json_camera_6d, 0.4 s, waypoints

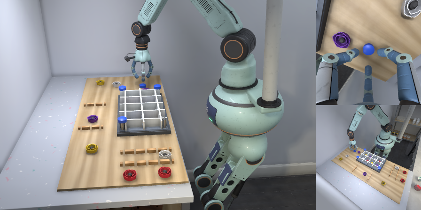R -79 -147 1663, 0 89 45, -13 -45 89, 47, tips 0 -32 146, 27 16 147, -27 15 147. Base. Camera 685, 0 -89 -45
{"arm": {"position": [-0.079, -0.147, 1.663], "rotation": [-0.992, 0.060, -0.111, -0.126, -0.445, 0.887], "gripper": 0.047, "thumb": [0.000, -0.032, 0.146], "index": [0.027, 0.016, 0.147], "middle": [-0.027, 0.015, 0.147]}, "base": [0.000, 0.000, 0.000]}

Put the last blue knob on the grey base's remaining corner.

{"arm": {"position": [-0.080, -0.127, 1.673], "rotation": [-0.992, 0.056, -0.113, -0.126, -0.451, 0.883], "gripper": 0.047, "thumb": [0.000, -0.031, 0.146], "index": [0.027, 0.016, 0.147], "middle": [-0.027, 0.015, 0.147]}, "base": [0.000, 0.000, 0.000]}
